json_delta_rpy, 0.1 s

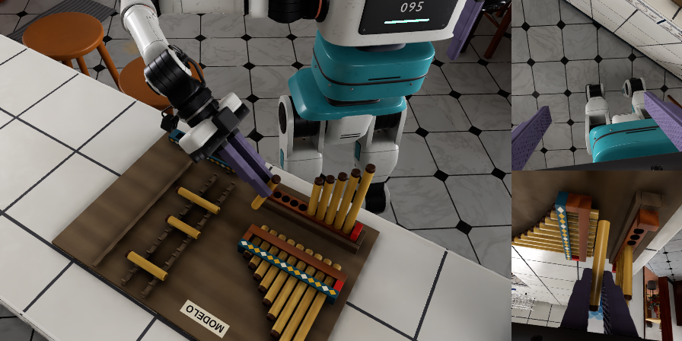R 442 -348 1054, 51 59 -63, -76 65 -1, 14. L 289 98 1201, 0 0 -100, 0 -100 0, 128. Base. Camera 894 -470 1668, -62 14 -77, 17 98 4

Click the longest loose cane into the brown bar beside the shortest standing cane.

{"right": {"position": {"x": -2.8, "y": 16.3, "z": -2.3}, "rotation": {"roll": 3.2, "pitch": -3.2, "yaw": 0.0}, "grip": 0.00}}
